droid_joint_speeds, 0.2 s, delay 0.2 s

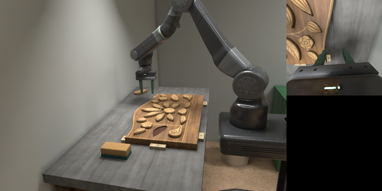R joints 19 46 76 0 58 -111, 564 -237 866, 0 1 -100, 100 5 0, 53. Torso joints 412. Base. Camera 213 954 1259, 29 -90 -32, -96 -28 -7

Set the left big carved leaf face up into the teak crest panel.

[0.22, 0.46, -0.93, -0.03, 0.50, 0.94, 0.52, 0.000, 0.000, 0.000, 0.00]
